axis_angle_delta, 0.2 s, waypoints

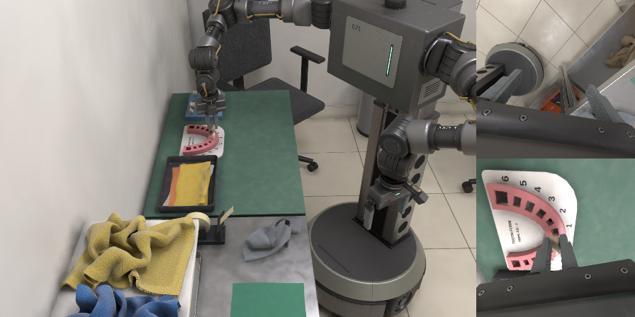R 461 -437 76, 0 0 -100, -93 36 0, 16. L 379 328 149, 0 -1 -100, 99 -14 0, 108. Base. Camera 1190 850 1096, -42 -65 -63, -82 58 -5

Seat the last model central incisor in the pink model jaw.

right position: 0.0 -0.1 -0.1; rotation: -0.15 0.20 0.97 0.2; gripper: 0.0
left position: 0.0 0.0 0.0
base: 0.0 0.0 0.0
